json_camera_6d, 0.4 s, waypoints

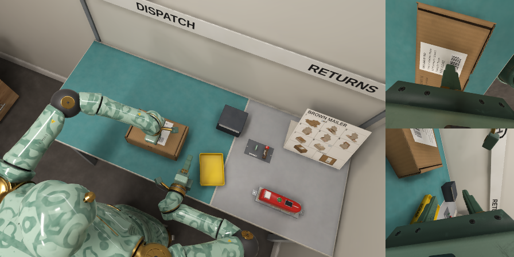R -17 140 1118, 31 -74 60, 14 -59 -79, 60. L -153 29 1199, 1 24 97, -34 92 -22, 0. Base. Camera 1235, 5 -37 -93
{"right": {"position": [-0.017, 0.140, 1.118], "rotation": [-0.940, -0.331, 0.083, 0.138, -0.591, -0.794], "gripper": 0.060}, "left": {"position": [-0.153, 0.029, 1.199], "rotation": [0.942, 0.324, -0.087, -0.336, 0.916, -0.220], "gripper": 0.000}, "base": [0.000, 0.000, 0.000]}

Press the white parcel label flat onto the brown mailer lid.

{"right": {"position": [-0.017, 0.140, 1.118], "rotation": [-0.940, -0.332, 0.084, 0.138, -0.592, -0.794], "gripper": 0.060}, "left": {"position": [-0.157, 0.045, 1.211], "rotation": [0.942, 0.325, -0.086, -0.336, 0.915, -0.223], "gripper": 0.000}, "base": [0.000, 0.000, 0.000]}
